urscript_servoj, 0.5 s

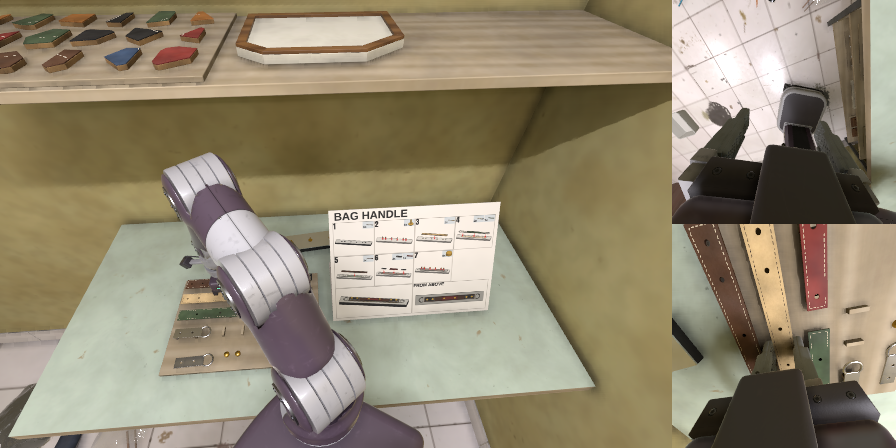R joints 24 41 24 93 1 23 125, 425 -351 29, 0 1 -100, -50 86 1, 27. L joints 5 5 29 109 0 37 -5, 381 218 182, 0 0 -100, 0 -100 0, 94. Torso joints 728. Base. Head -64 47. Camera -22 -73 784, 30 -62 -73, -90 -44 0
servoj([0.4215, 0.7088, 0.4109, 1.6242, 0.0134, 0.3999, 2.1794]) # right
rq_move(181) # right
servoj([0.0934, 0.0840, 0.5086, 1.9044, 0.0006, 0.6452, -0.0939]) # left
rq_move(0) # left
set_torso([0.728])
set_base([0.000, 0.000, 0.0000])
set_head([-1.1138, 0.8149])

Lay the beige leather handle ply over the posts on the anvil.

servoj([0.4565, 0.6632, 0.3729, 1.6220, 0.0121, 0.4882, 2.1372]) # right
rq_move(188) # right
servoj([0.0925, 0.0833, 0.5086, 1.9050, 0.0002, 0.6450, -0.0927]) # left
set_base([0.000, 0.000, -0.0002])
